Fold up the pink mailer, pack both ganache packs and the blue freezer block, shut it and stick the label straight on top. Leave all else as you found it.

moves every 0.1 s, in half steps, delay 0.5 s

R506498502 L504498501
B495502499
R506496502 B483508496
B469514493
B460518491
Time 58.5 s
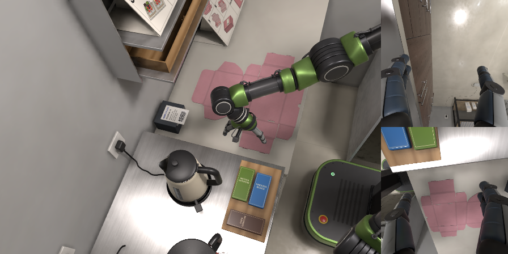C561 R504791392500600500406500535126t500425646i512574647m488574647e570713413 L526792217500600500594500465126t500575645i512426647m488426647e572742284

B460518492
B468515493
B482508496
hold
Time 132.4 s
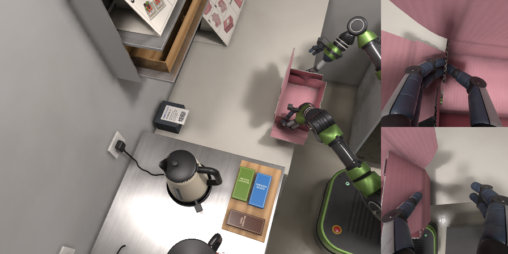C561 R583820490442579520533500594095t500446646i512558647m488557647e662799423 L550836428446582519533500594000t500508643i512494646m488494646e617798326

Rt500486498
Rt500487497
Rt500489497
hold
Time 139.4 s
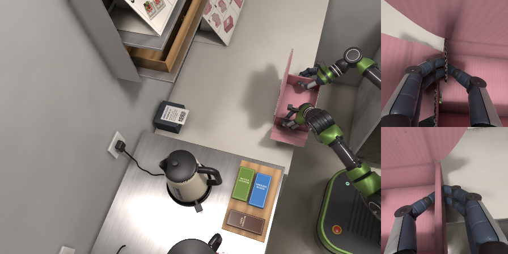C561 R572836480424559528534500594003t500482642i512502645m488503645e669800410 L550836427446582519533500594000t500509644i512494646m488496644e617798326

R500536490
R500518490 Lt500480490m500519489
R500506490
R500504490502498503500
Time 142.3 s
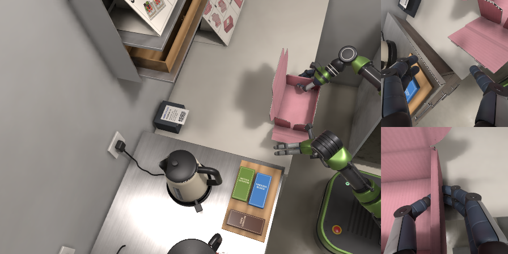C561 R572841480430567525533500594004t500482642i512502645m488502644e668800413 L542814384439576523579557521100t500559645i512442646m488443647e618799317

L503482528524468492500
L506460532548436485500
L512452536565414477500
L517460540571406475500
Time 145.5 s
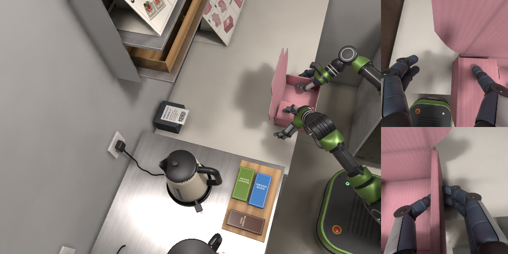C561 R572841480430567525533500594004t500482642i512502645m488502644e668800413 L544823419442579521534500594104t500563645i512442646m488443647e618799321

L510510527t500488500i500512500m500512500
L510512527i500505500m500506500
L510516527t500493499i500505499m500505499
L509520523t500487498i500512498m500512498
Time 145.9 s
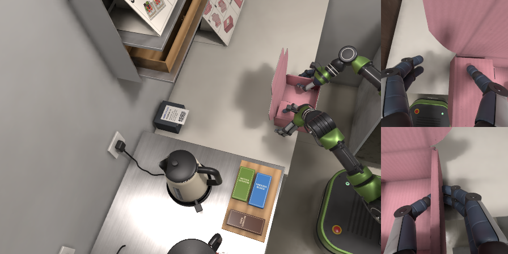C561 R572841480430567525533500594004t500481642i512502645m488502645e668800413 L545823421442579521534499594082t500551645i512453647m488452647e618799323

L510526520t500480495i500519496m500518496
L508530514t500482496i500517497m500517497
L506536508t500508503i500495502m500495502
L504530502t500515504m500491502
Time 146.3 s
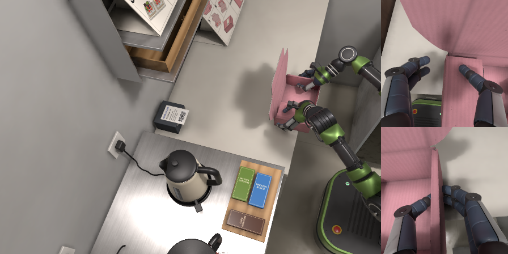C561 R572841480430567525533500594004t500482642i512502645m488502645e668800413 L546824426442579521534500594053t500535645i512465647m488465647e617798325

Lt500519504i500487503m500491502
Lt500513502i500491502m500495501
Lt500508501i500497500m500499500
Lt500504501i500501500m500501500
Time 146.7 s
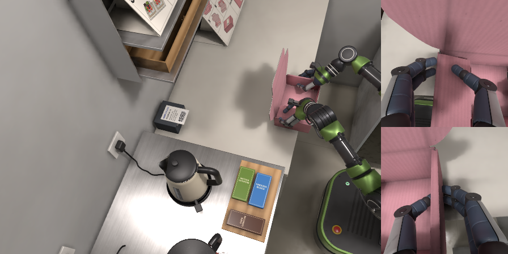C561 R572841480430567525533500594004t500481642i512502645m488502645e668800413 L548828430442578521533500594023t500518642i512480644m488476645e616798328

Lt500501500
Lt500498500
L499500498t500496500
L499502498t500497499i500505500m500505500
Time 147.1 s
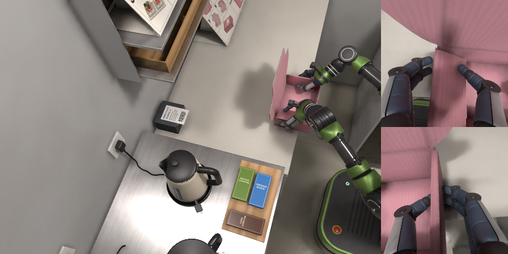C561 R572841480430567525533500594004t500481642i512502645m488502645e668800413 L548831431442579521534500594053t500537646i512467647m488468647e616798328

L498512497501500502500t500495499i500506500
L495524494501500504500t500495499m500505500
L493528490502500506500t500495500i500506500m500506500
L492524486501500509500t500501500i500506500m500505500
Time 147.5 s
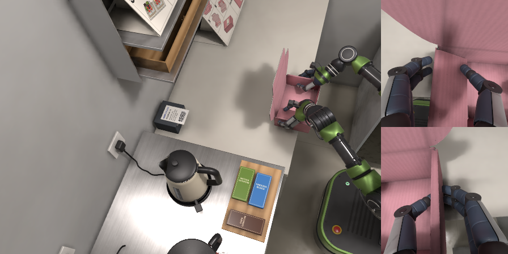C561 R572841480430567525533500594004t500481642i512502645m488502645e668800413 L548831431442579521534500594054t500540647i512469647m488469647e616798327

L492516486503500510500t500502500i500506500m500506500
L495510486504500512500i500506500m500506500
L497506490499500516500i500506500m500505500
L500504493496500518500i500506500m500506500
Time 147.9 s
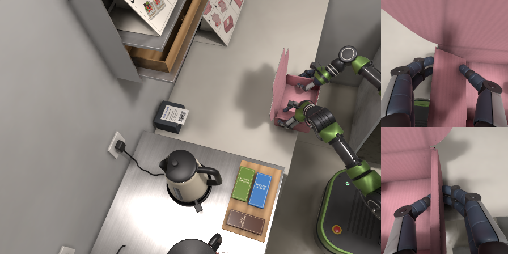C561 R572841480430567525533500594004t500481642i512502645m488502645e668800413 L548834430441578521534500594046t500536646i512474647m488473647e617798326

L500504497495500514500i500506500m500506500
Lt500499500i500506500m500506500
L500502497509500499500i500506500m500506500
L499500496520500493500i500501500m500506500
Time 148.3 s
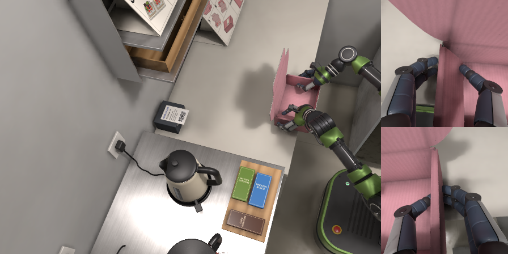C561 R572841480430567525533500594004t500481642i512502645m488502645e668800413 L547837428437574523534500594042t500538646i512480647m488479647e618798324

L499500496529500489500t500494499i500506497m500504498
L499500496532500489500t500482496i500512494m500511494
L499500496533500488500t500472492i500519491m500519490
L500500497532500489500t500473492i500520491m500522490
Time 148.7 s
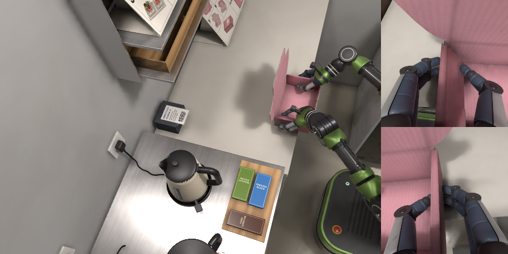C561 R572841480430567525533500594004t500481642i512502645m488502645e668800413 L546837428431569521534505594036t500539646i512486647m488486647e619799323

L502498499524500492500t500480494i500522491m500525489
Li500521490m500526488
L505496506497500502500i500520491
L506494508480500507500
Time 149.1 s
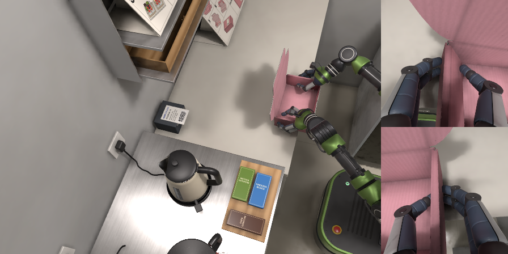C561 R572841480430567525533500594004t500481642i512502645m488502645e668800413 L546837427435569531534490594031t500536645i512488646m488487647e621799319

L505494511471500511500
L504496509470500510500m500523488
L505496506480500507500
hold
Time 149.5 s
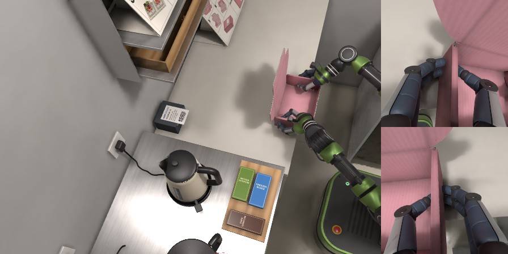C561 R572841480430567525533500594004t500482642i512502645m488502645e667800413 L546838426438567540532475591013t500524643i512495645m488492645e622800316

L505498504i500521489
hold
hold
L505502504494502505500
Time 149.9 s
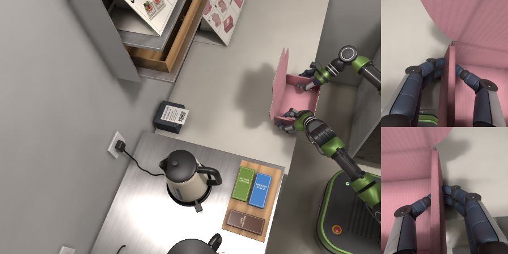C561 R572841480430567525533500594004t500482642i512502645m488502645e668800413 L546837427434569529533492594013t500523642i512494646m488493646e620799320

L506508505489502508500
L506514505488500511500
L505520504489500513500
L505524504489502513500t500485496i500522488
L505526504491502511500t500483494i500520489m500519490
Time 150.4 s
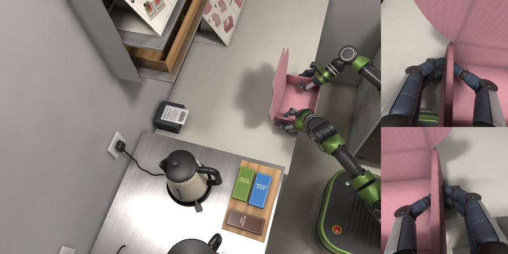C561 R572841480430567525533500594004t500482642i512502645m488502645e668800413 L546837427433569528533494594013t500523642i512494646m488493646e620799320

L505524504493502508500
hold
L504524502
hold
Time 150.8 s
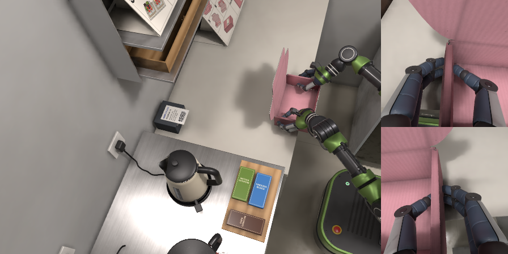C561 R572840480430567525533500594004t500482642i512502645m488502645e667800413 L546838427428565524533502594013t500523642i512493647m488493646e620799321

hold
L505512504493500490500t500492498i500511495m500510496
L505504506489498481500t500501500i500501500m500501500
L504504509483498473500t500502500i500499500m500499500
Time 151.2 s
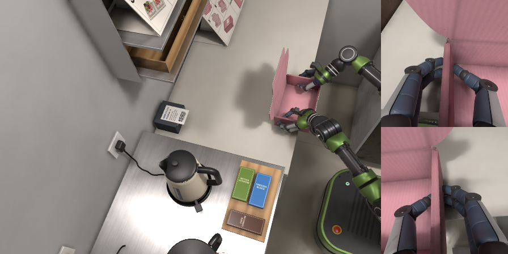C561 R572840480430567525533500594004t500482642i512502645m488502645e667800413 L546838427424561523533506594013t500522642i512492647m488493645e621799321

L503504510480498470500t500503500i500498499m500498499
L501504509479498471500i500500499m500500499
L502506506480496473500t500501500
L501506504485498479500
L501506504491498484500i500505498m500504498
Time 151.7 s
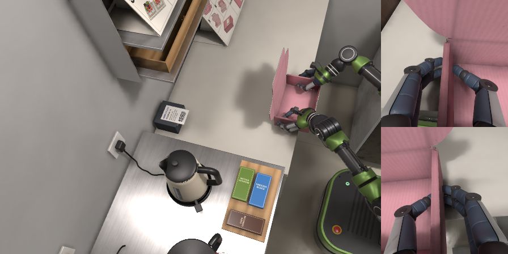C561 R572841480430567525533500594004t500482642i512502645m488502645e667800413 L546838428428567520533507594016t500523642i512489648m488490646e619799324

Li500506498m500505498
Lm500506498
L503500500i500507498
Li500508498m500507498
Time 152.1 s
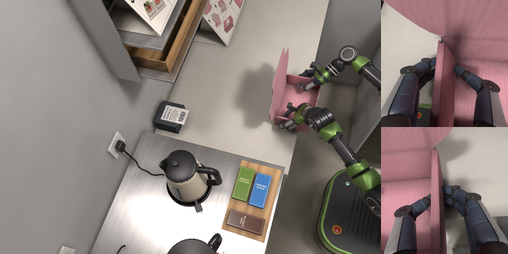C561 R572841480430567525533500594004t500482642i512502645m488502645e668800413 L547840429440580510533513594024t500526642i512484648m488486647e615797332

Li500509497m500508497
Lt500500503i500509497m500506498
Lt500487498i500517493m500513495
L503500500t500475492i500524488m500521490
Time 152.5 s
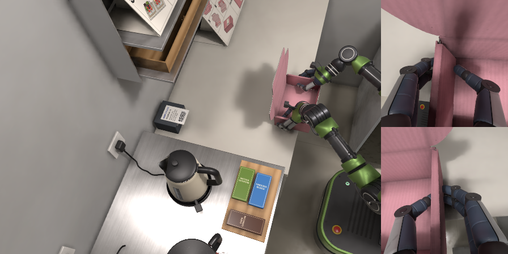C561 R572841480430567525533500594004t500482642i512502645m488502645e668800413 L547840429444583507533514593024t500526642i512484648m488486646e614796333

L502500499503500498500t500472488i500527486m500524488
L502500499509500496500t500475488i500529485m500526487
L504498499523500491500t500481491i500529486m500525488
R498506494 L504498499533502488500t500486494i500528486m500525488
L503498498541502485500i500527487
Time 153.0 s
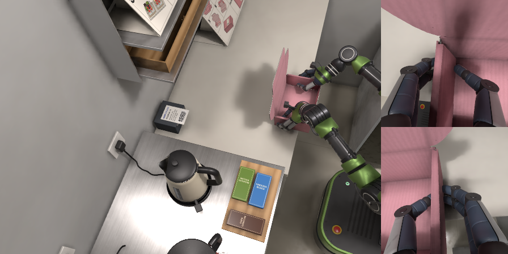C561 R572841480430567525533500594004t500482642i512502645m488502645e668800413 L547840429444583507533514593022t500525644i512486647m488487646e614796333

L503498498544502485500t500484493
L503500498544500485500t500483491i500524487
L502500499542500487500
L503500500539500486500t500481490i500521489
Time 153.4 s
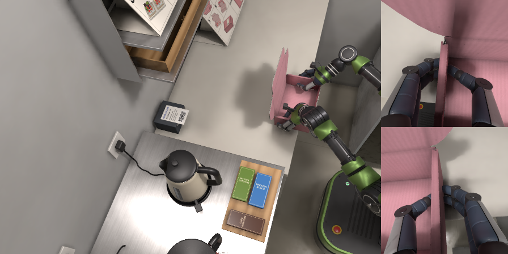C561 R572841480430567525533500594004t500482642i512502645m488502645e667800413 L546841428446583511533509594003t500512639i512491645m488492644e614797331

L503500500535500487500
L504498502526500491500t500479489i500519490m500524488
L504498505518500494500
Lt500477487i500517491
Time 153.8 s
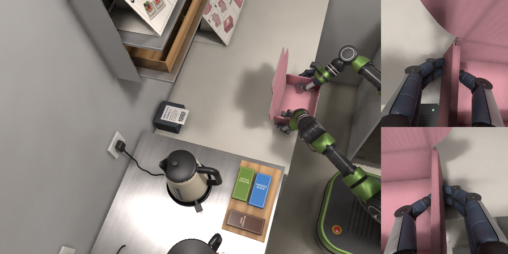C561 R572841480430567525533500594004t500482642i512502645m488502645e667800413 L546841427453583531533484593004t500514642i512494645m488493645e617798323

hold
hold
hold
R497504492498500497500t500516493i500484491m500484491 L506498508492498506500t500479489i500513493m500521490
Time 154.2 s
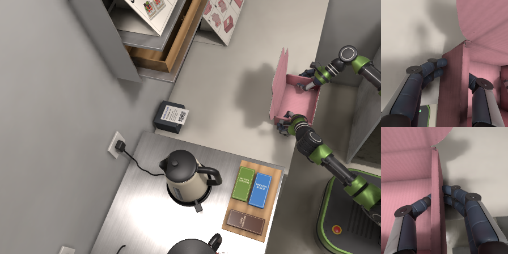C561 R572841480430567525533500594004t500482642i512502645m488502645e667800413 L546841426459578547531463588006t500517643i512497645m488492645e619799319

R496502491497500492500t500514494i500485492m500485492 L507498510479498515500t500481490i500511494m500519491
R495500489496500488500 L508498511469496522500t500483491i500510495m500517492
R495500489495500486500t500512495i500485493m500485492 L507500510466496525500t500485493i500510496m500518492
R495498486494500485500 L507500510466496525500t500487494m500517493
R492498486494498485500 L503500510467498526500t500488495
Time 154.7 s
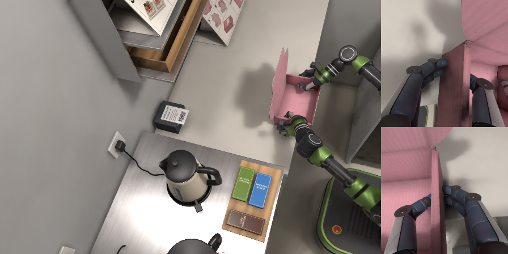C561 R572841480430567525533500594004t500482642i512502645m488502645e667800413 L546841426459577548531462587006t500517643i512497645m488492645e619799318

R477498492t500511496i500485493 L486500515479500518500t500489495i500513494m500516493
R458500501496496495500t500510496 L467500519489500508500t500491496
R445500506i500484492 L452500523i500515493
R440500509 L448500523
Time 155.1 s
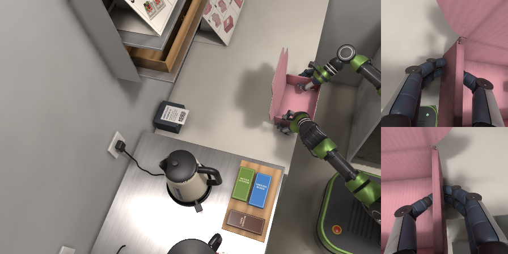C561 R572840480435572524534499594004t500483642i512503646m488504646e666800415 L546841427447579531533485593005t500515641i512494646m488492645e618799322

R440500509t500509497 L449500525
R443502507 L452502523m500516493
R460508502 L469508518
R479514495 L488514511t500492497
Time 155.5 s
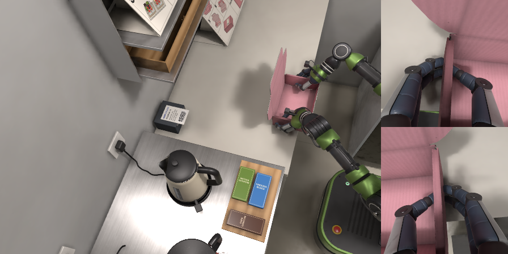C561 R568840481439576522534499594004t500483642i512504646m488504646e662799419 L542841428439576520532501595004t500513641i512492647m488492645e615797328

R493516490 L500514507
Rm500485492 Lt500493498i500516492m500514494
hold
hold
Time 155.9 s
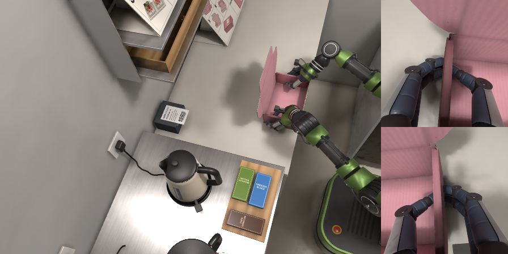C561 R559840484439576522534499594004t500483642i512504646m488504646e657798424 L533841431439577520532501595004t500513641i512492647m488492645e611796332

R496502488t500505499i500492497m500492497 Lt500493497
R496492488498498501500t500499500i500499500m500499500
R496488488500498503500t500498500i500501500m500501500
R496488491501498504500t500496500i500501499m500501499 L504512505
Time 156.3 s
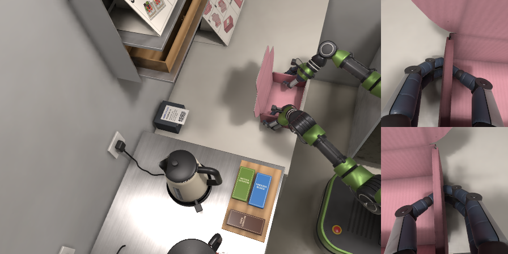C561 R557841484439576522534499594004t500483642i512504646m488504646e655798426 L531841432438576521532501595004t500513641i512492646m488492645e609795334

R494490495t500496500i500500498m500500498
R490494497
R480494503i500496498m500496498
R469496508i500494498m500494498
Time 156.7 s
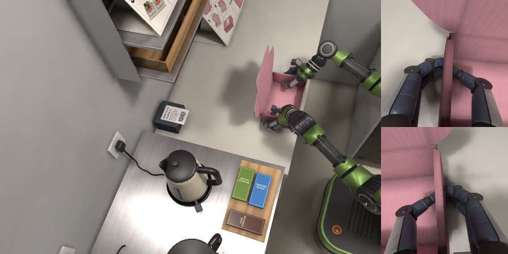C561 R557840484438576522533500594010t500482642i512509648m488509648e656798425 L531841432438576521532501595004t500513641i512492646m488492645e609795333

R464496509501498504500i500493497m500492497
R466496508501498509500i500492497
R478498501t500501500i500491497m500490496
R488496497501500504500i500491496m500488495 Lt500491497m500511496
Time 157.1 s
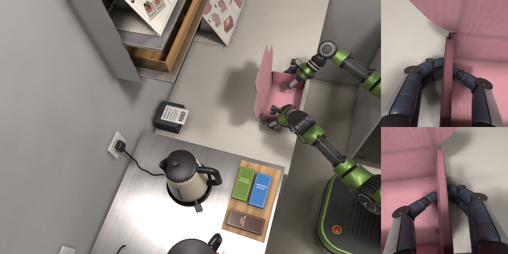C561 R556839483438575522533500594019t500478642i512513648m488514648e656798425 L531841432438576521532500595004t500514641i512492646m488493645e609795334

Ri500490496m500487495
Ri500489496m500486495
Rt500502500i500489496m500485495
Rt500499502i500492497m500489496 Lt500487494i500518491m500512494
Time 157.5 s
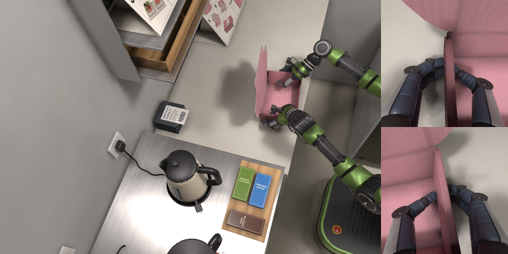C561 R550838486436573522533500594020t500478642i512513647m488515648e652797428 L531841433438576521532500595004t500515641i512492646m488494644e609795334

R497500492500498503500t500509499i500487495m500486494 Lt500485493i500520490m500514493
R497500492501498504500t500518494i500481491m500479491
R499502491503498510500t500522490i500478489m500477489 Lt500485493
R500504490503498515500t500518492i500476488m500474488
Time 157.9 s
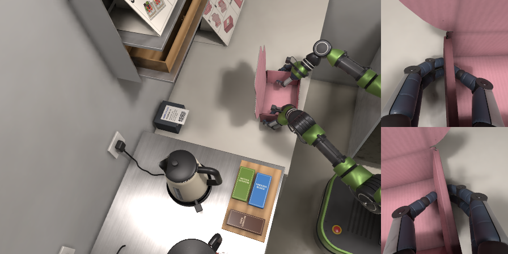C561 R550838486435572523533500594018t500478643i512512647m488514647e652797428 L531841433438576521532500595005t500515642i512492646m488495645e609795334

R501508487504498519500t500511496i500476488m500474488 L504508499500500503500
R501508487507498522500t500510496 L504508499499502508500
R501512487511498522500 L504508499498502511500
R501510487514498519500t500511495i500476487 L504508502499502513500
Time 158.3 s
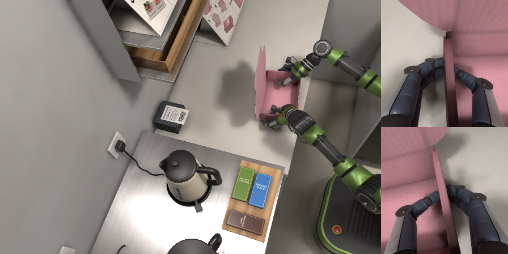C561 R549838487433571524533499594004t500489640i512509646m488512646e653797428 L531841433438576521532500595004t500514641i512492646m488495644e609795334

R501508487513496518500 L504508502498502514500
R501506487510496517500m500476489 L504508502499502513500
Rm500477489 L504510502499502508500
R499508488505496514500t500513494i500478489m500478490
